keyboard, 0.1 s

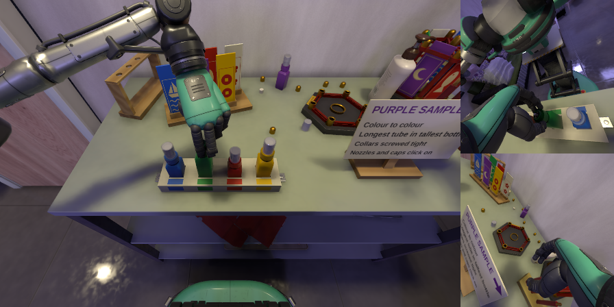R 526 171 369, 0 100 -1, -49 0 87, 38, tips 15 20 124, 23 73 125, 6 73 125, -10 40 66, -21 39 60. L -58 288 247, 0 100 0, -41 0 91, 22, tips 16 -27 124, 24 -64 126, 6 -64 125, -10 -43 56, -22 -42 51. Base. Head 0 40. Camera 1220, 0 79 62, 100 0 0

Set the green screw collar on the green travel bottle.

L> a1 q2 thumb -1 2 0 index 0 -1 0
